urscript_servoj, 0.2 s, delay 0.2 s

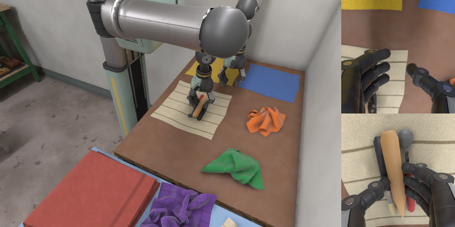R joints 97 15 -115 131 -69 -9 25, 315 -61 839, 0 -1 -100, -100 3 0, 19, tips 0 -21 145, 23 14 146, 0 15 147, -23 17 146. L joints 105 25 -116 125 -67 0 7, 397 97 879, 1 0 -100, 100 1 1, 24, tips 0 22 145, 23 -20 146, 0 -20 146, -23 -20 146. Torso joints 714. Base. Camera 510 -705 1429, -34 63 -70, 89 45 -2
servoj([1.6941, 0.2598, -2.0006, 2.2917, -1.1993, -0.1642, 0.4392]) # right
rq_move(216) # right
set_thumb([0.000, -0.021, 0.145]) # right
set_index([0.023, 0.014, 0.146]) # right
set_middle([0.000, 0.015, 0.147]) # right
set_ring([-0.023, 0.017, 0.146]) # right
servoj([1.8361, 0.4334, -2.0187, 2.1768, -1.1638, 0.0044, 0.1304]) # left
rq_move(206) # left
set_thumb([0.000, 0.022, 0.145]) # left
set_index([0.023, -0.020, 0.146]) # left
set_middle([0.000, -0.020, 0.146]) # left
set_ring([-0.023, -0.020, 0.146]) # left
set_torso([0.714])
set_base([0.000, 0.000, 0.0000])

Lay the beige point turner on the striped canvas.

servoj([1.6836, 0.2598, -2.0078, 2.2815, -1.1951, -0.1743, 0.4283]) # right
rq_move(246) # right
set_thumb([0.000, -0.008, 0.140]) # right
set_index([0.023, 0.007, 0.144]) # right
set_middle([0.000, 0.008, 0.145]) # right
set_ring([-0.023, 0.011, 0.145]) # right
servoj([1.8359, 0.4334, -2.0189, 2.1755, -1.1636, 0.0050, 0.1291]) # left
rq_move(204) # left
set_ring([-0.023, -0.021, 0.146]) # left
